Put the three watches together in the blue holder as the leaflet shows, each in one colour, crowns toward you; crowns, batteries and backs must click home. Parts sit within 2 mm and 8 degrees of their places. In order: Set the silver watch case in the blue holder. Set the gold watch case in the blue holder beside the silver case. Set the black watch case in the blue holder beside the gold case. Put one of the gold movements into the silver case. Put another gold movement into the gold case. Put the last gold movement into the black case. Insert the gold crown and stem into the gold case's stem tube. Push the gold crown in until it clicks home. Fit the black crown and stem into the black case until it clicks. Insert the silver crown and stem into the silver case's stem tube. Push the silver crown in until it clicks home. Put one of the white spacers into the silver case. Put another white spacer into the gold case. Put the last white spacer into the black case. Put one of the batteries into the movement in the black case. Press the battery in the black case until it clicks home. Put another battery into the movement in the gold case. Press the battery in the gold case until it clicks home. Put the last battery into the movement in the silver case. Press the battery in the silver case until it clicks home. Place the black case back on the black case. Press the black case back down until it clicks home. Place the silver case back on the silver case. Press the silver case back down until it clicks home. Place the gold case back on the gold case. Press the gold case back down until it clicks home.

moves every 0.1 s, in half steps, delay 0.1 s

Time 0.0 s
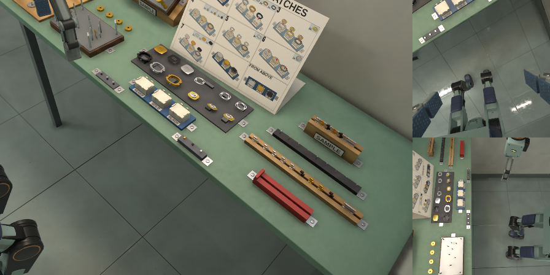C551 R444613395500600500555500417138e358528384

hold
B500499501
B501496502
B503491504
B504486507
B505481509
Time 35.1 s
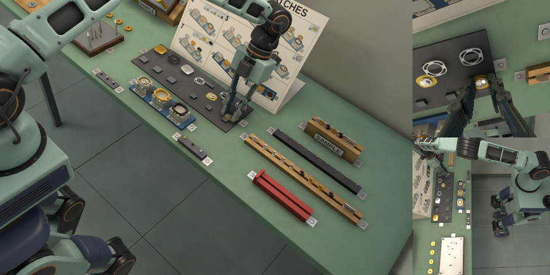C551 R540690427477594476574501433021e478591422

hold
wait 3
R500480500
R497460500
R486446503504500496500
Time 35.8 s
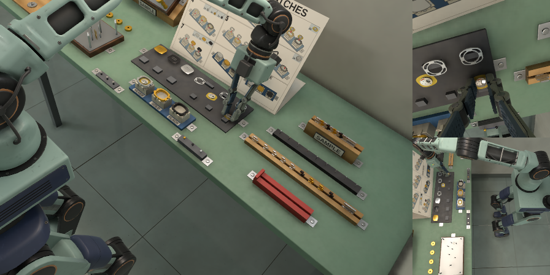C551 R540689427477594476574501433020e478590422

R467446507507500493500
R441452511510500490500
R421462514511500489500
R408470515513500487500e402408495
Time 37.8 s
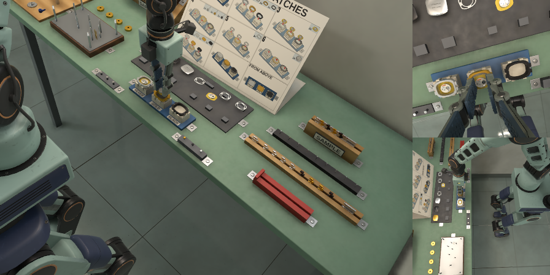C551 R490680436502600505574502433020e433544411

R499512501
R500506500
R500502500500502500510
R500500500500502500506
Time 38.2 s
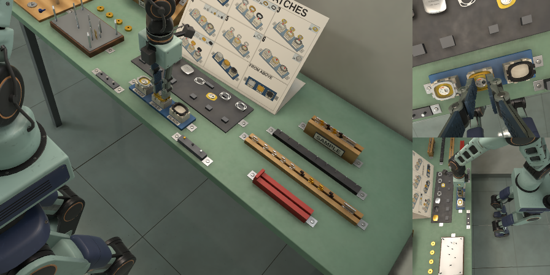C551 R490682436502600505574502433020e434546412

hold
hold
hold
hold
R500492500
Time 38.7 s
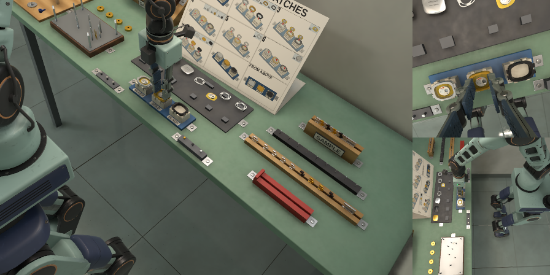C551 R490682436503600505574502433026e434546412

R503484500500496500496
R511480503500474500500e501496490
R524480507499450501500e516498490
R544484513499432501500e535506496
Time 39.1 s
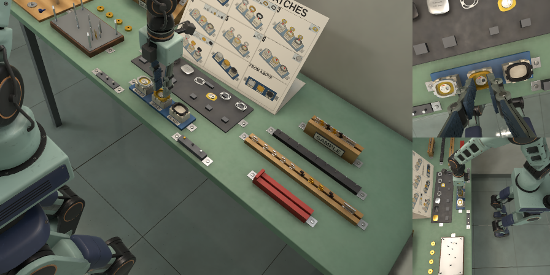C551 R492678436502600505582501443022e435545410

R561492519499420501500
R569500522497416500500
R573504520499416499500
R575510522499412499500
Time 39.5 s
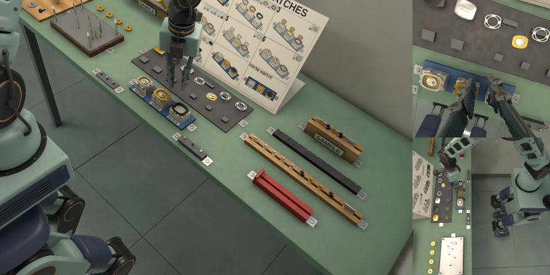C551 R503677440499600504600501490022e444548411

R575516522499412499500e562538509
R572522522500414497500e559542509
R565526520500416497500
R548528514500432497500
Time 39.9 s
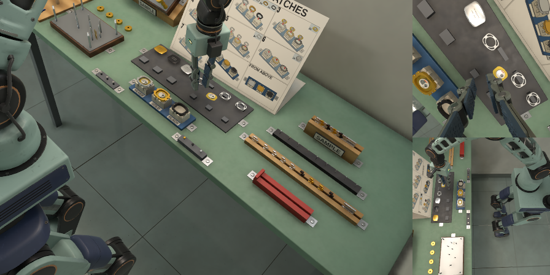C551 R519680444498600502585501553022e458556412

R530526510500450497500
R514520506501468496500
R506514503501482499500
R501506499501492499500
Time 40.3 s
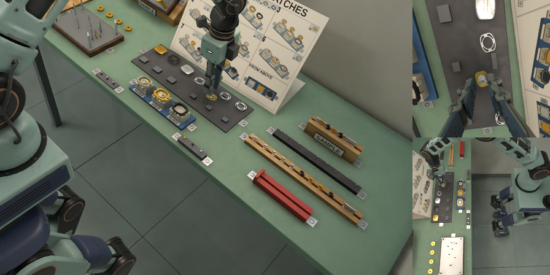C551 R526685447499600501558500582022e466562413

R500502500
hold
hold
R501512499500504500500
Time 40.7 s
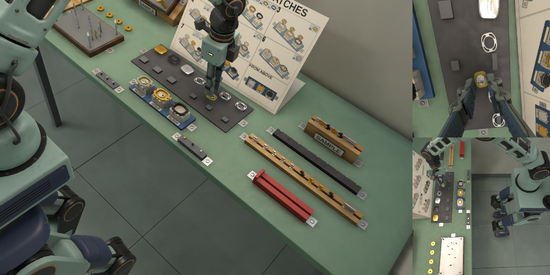C551 R527686446499600502554499584022e466562412

R500524497499506501500
R500524497
R500516500
R500506500
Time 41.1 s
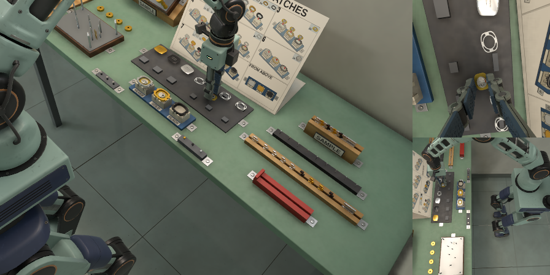C551 R527690446499600501557500582022e468564413

hold
hold
R500500500500500500491
hold
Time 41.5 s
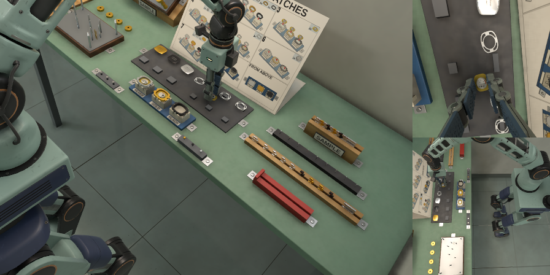C551 R527691446499600501557500582022e468565413

hold
hold
hold
hold
R501480499
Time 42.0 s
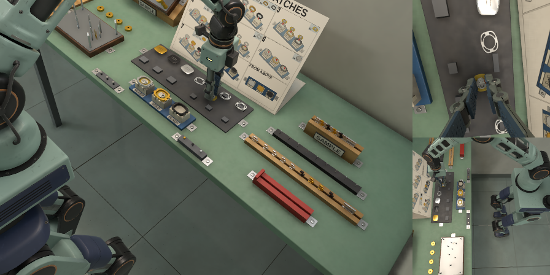C551 R527691446499600501557500582017e468565413

R500458497
R489446489501504499500
R473448476501506499500
R451454456501508499500e454442470
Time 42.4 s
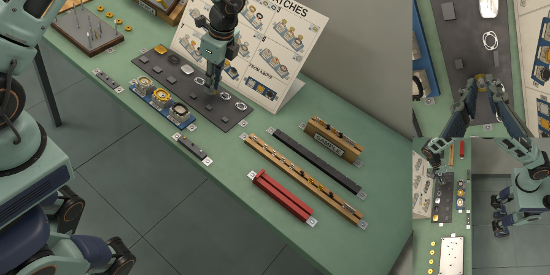C551 R525682444500600502558499581017e465560411

R437466439500510500500e446438463
R427480432501512499500e451442456
R428492430500510500500e456452456
R441502443501508501500e468466467
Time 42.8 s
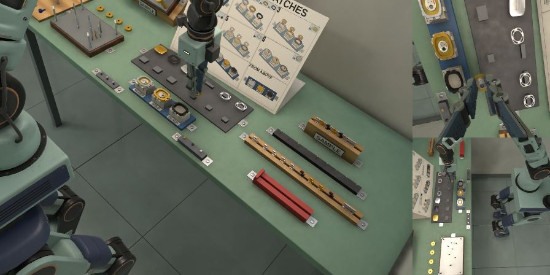C551 R511676431502600504564496577017e455546402

R458510460501508501500e483482480
R477514480
R492512491
hold
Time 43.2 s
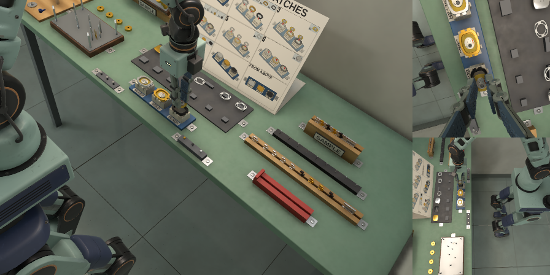C551 R503678424501600504567496574017e450541397

R500502500500502500500
R500500500
hold
R500502500
R500510500
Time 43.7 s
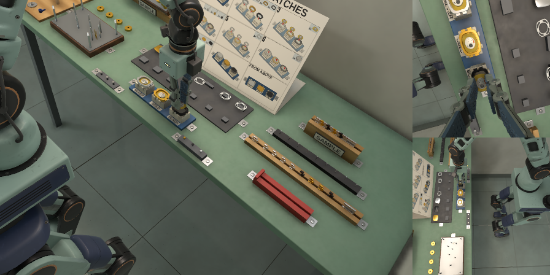C551 R503678424502600504568496573017e450542397

R500518500501498499500
R500518500
R500512500
hold
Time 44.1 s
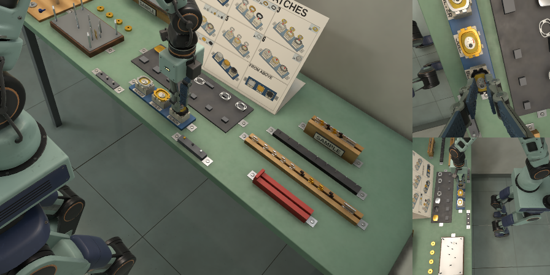C551 R503681424502600505567495574017e452543398

R500502500500500500510
R500500500500500500506
hold
hold
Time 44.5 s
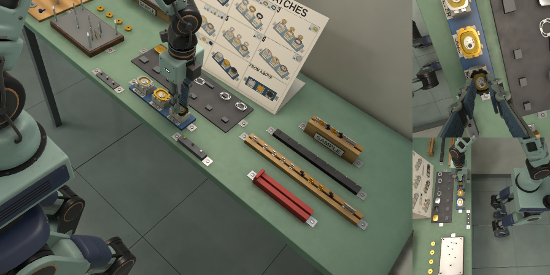C551 R504682424502600505567495574026e452543398

hold
hold
R500486500
R500470500
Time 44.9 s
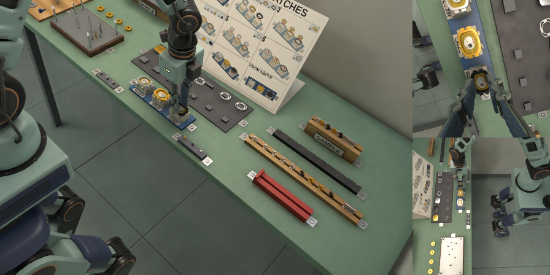C551 R504682424502600505567495574023e452543398

R500468500
R500474500
R500486500
hold
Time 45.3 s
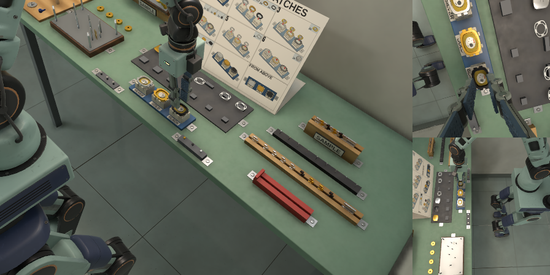C551 R503676424502600505567495574023e449540395

hold
hold
B497500500
B488498500
B476496500
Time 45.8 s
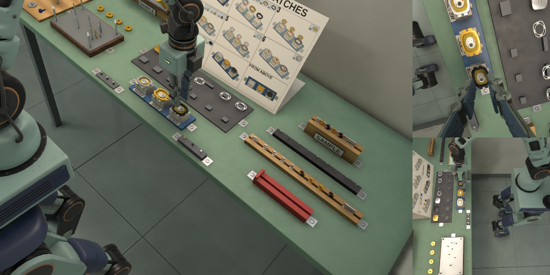C551 R503675423502600505567495574023e449540395

B463495500
B453494500
B444492500
R499498499 B440491500
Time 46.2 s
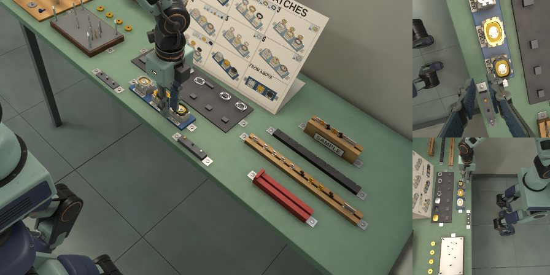C551 R495675411502600505567495574023e440540383

B436491500
B438491500
B443492500
B449493500
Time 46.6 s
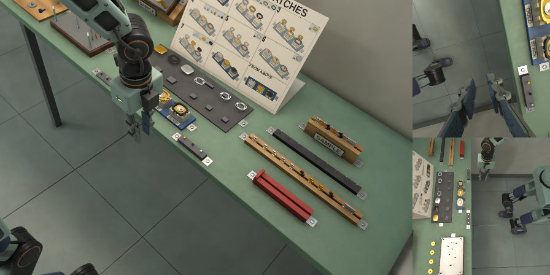C551 R478675386502600505567495574023e421540355

B457494500
B469495501
B480497500
hold
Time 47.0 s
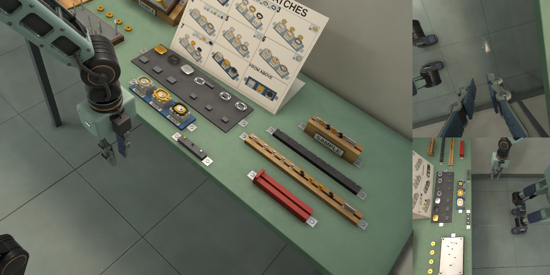C551 R468675373502600505567495574023e414540345

hold
R503500503500502500492 B500500500
R510488507500518500500
R523478514497538500500
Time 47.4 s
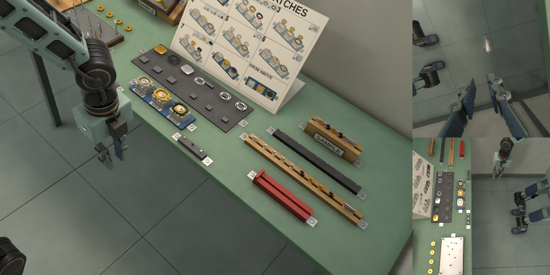C551 R468675372502600505569495572021e412540343

R551480537496560501500
R573488554496576501500
R587498563496584501500
R587506563496580501500
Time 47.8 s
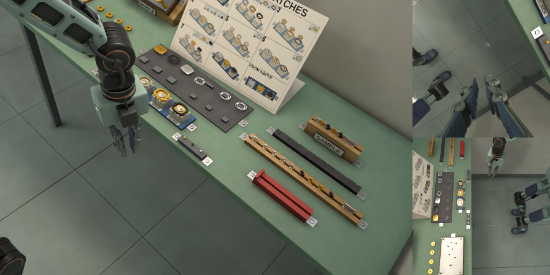C551 R477671379503600502592497540015e414545351

R589516564496580501500e542586574
R586522564499578501500e548594565
R584532566499580501500
R580538558500578500500
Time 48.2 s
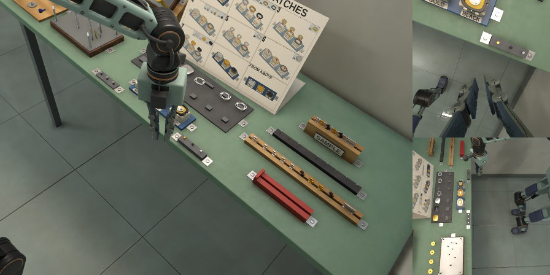C551 R495674392499600497598500482015e423563367

R559542543500564500500
R539540529503548500500
R520528514503530500500
R508518506501516499500
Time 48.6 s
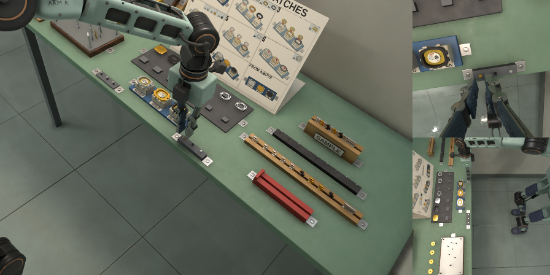C551 R508683402496600496579501438015e435583372

R504508501501506499500
R501502501501502499500
hold
hold
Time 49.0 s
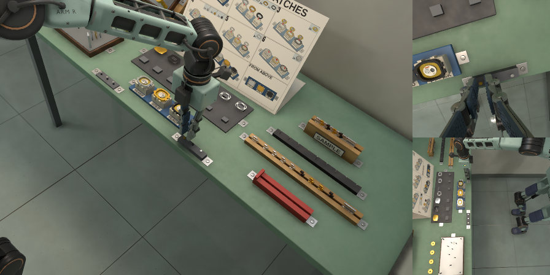C551 R509685403496600497574501432015e436586373

R499506501
R499512504
R499514504
R500510503
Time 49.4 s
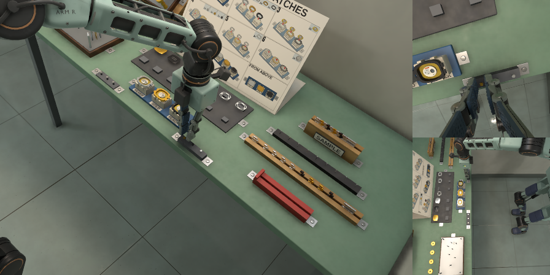C551 R509687404496600497574501432015e436587373

R500506500
R500502500
R500500500500500500485
hold
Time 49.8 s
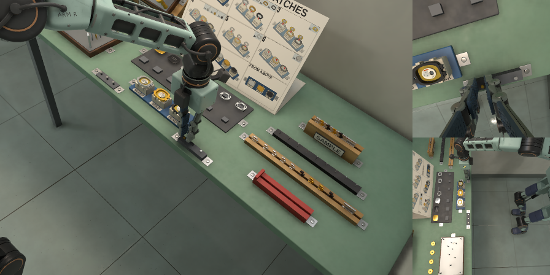C551 R509688404496600497574501432015e436587373

hold
hold
hold
hold
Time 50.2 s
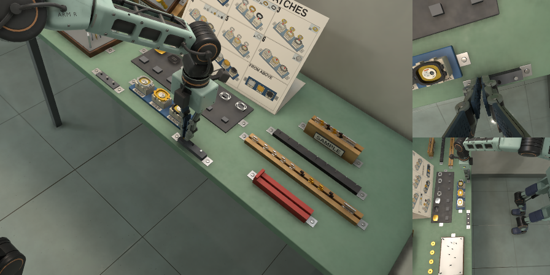C551 R509688404496600497574501432005e436587373

hold
hold
R500492500
R500482500
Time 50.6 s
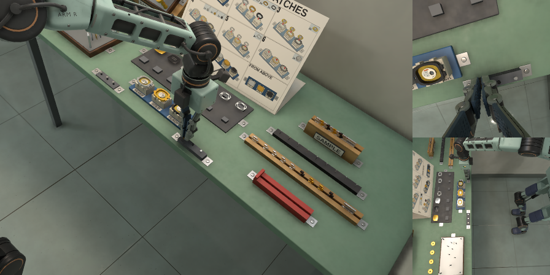C551 R509688404496600497574501432004e436587373

R500474500
R500470500501500499500
R499474501507506487500
R497480503513512476500
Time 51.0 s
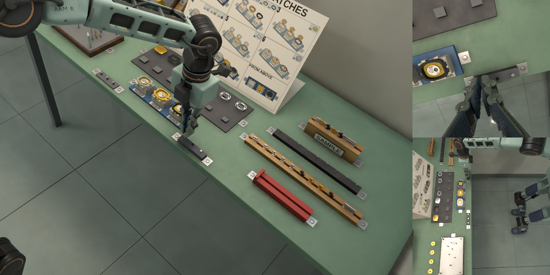C551 R509682404498600498573501432004e433581372

R489482508519514465500e418424508
R480482511524514456500e404416502
R469486517524510451500
R462492518523504452500
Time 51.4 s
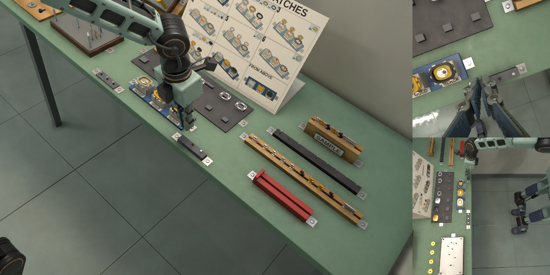C551 R506678406525596513565494424004e415564372

R462500518519498459500
R467502513513496468500
R472506511511494472500
R465506515514490469500e575478428
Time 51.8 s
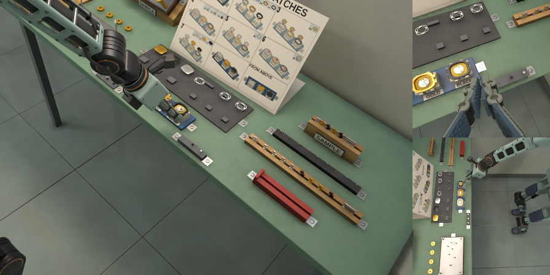C551 R499678410549584525563486423004e412555365

R457502528521486462500e572502451
R449504542530482459500
R446510542534480461500
R449514539538478465500
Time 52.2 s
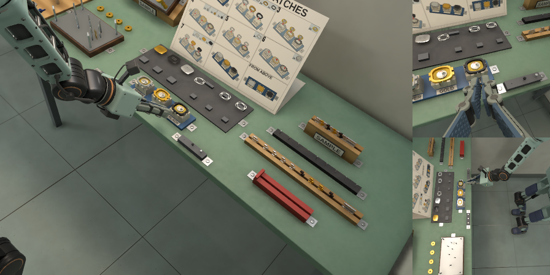C551 R490680414566563540564480426004e426555356

R457514534543480469500
R464516529548484472500
R476516524551488475500
R486516517547490479500
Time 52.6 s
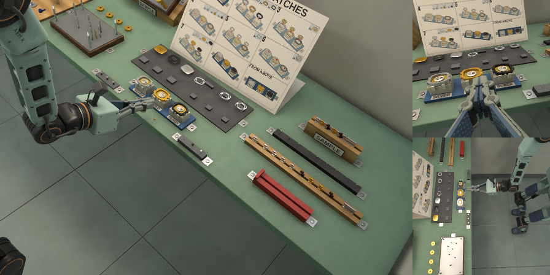C551 R480683422571526566570488429000e439581368

R493512507530494487500
R499504501511498494500
hold
R503502500
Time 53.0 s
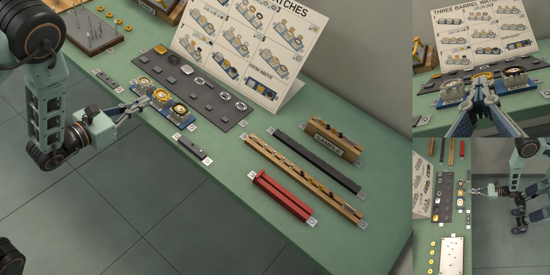C551 R479684423570508571571496430000e441591371

R500500500
hold
hold
R497500497
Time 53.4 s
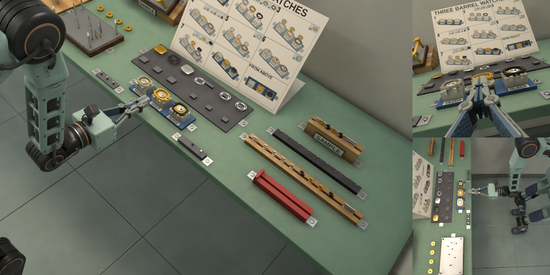C551 R479684423570508571572496430000e441591371

R492500489500500500540
R492496489494498506540
R493490493486496517540
R497482497474496528540
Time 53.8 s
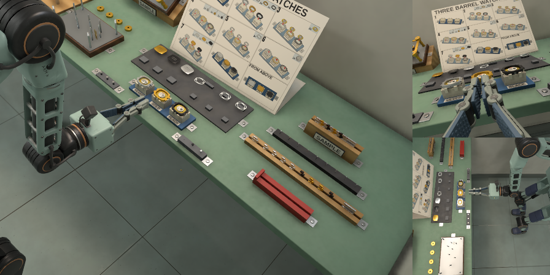C551 R477684422569510571572496431010e441590370

R500478500467494535540
R504476501463494539533
R507476504462496541500
R508478509462498541500
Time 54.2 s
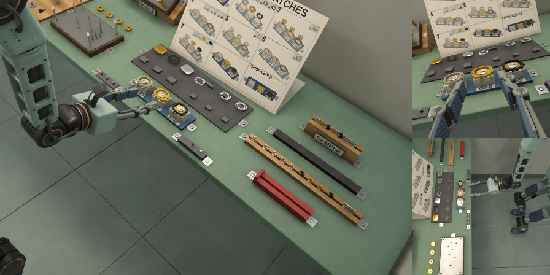C551 R477679422560541568576498435066e435564358

R511486511462498541500
R513494513462500541500
R513498513460502539500
R508504514460500539500
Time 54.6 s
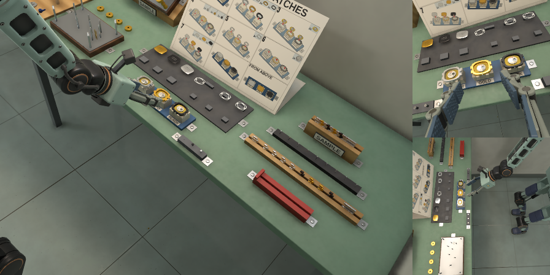C551 R480675424542574552576502435070e425549349

R508510514460500539500
R508518509457502537500
R506524506456502535500
R503524503462502529500
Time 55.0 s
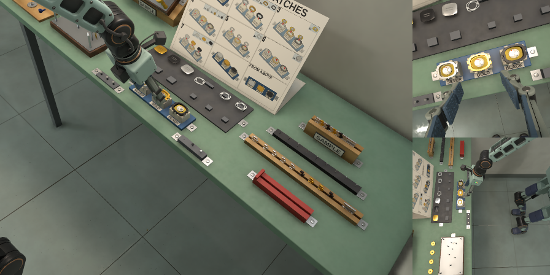C551 R482677427515596522575503434070e424560363

R503522500470502521500
R497516500480500514500
R497510500489500508500
R500506497496500504500
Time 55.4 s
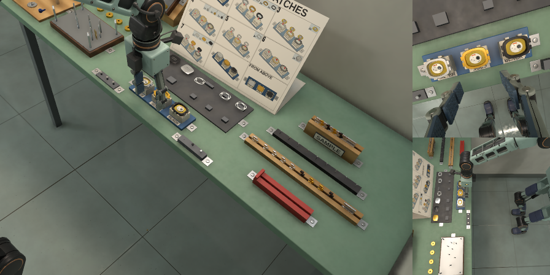C551 R483681427501600503574501433070e428570369

hold
R500500500500500500500
hold
hold
